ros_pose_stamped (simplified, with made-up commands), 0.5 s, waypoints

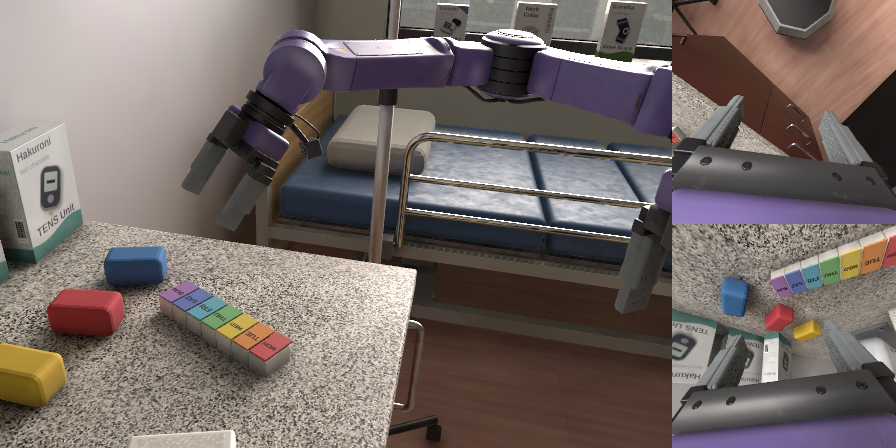R 642 -500 159, 59 7 -80, -26 96 -11, 94. L 357 -31 215, 0 0 -100, 0 100 0, 94. Camera 752 189 478, -35 -82 -45, -93 37 4
right_pose: {position: {x: 0.6419, y: -0.5000, z: 0.1595}, orientation: {x: -0.144, y: 0.938, z: -0.010, w: 0.314}}
right_gripper: {position: 0.0940}
left_pose: {position: {x: 0.3569, y: -0.0310, z: 0.2151}, orientation: {x: 0.000, y: -1.000, z: 0.000, w: 0.000}}
left_gripper: {position: 0.0940}

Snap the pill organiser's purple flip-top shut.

right_pose: {position: {x: 0.6363, y: -0.4990, z: 0.1656}, orientation: {x: -0.145, y: 0.939, z: -0.009, w: 0.313}}
left_pose: {position: {x: 0.3574, y: -0.0311, z: 0.2148}, orientation: {x: 0.000, y: -1.000, z: 0.000, w: 0.000}}
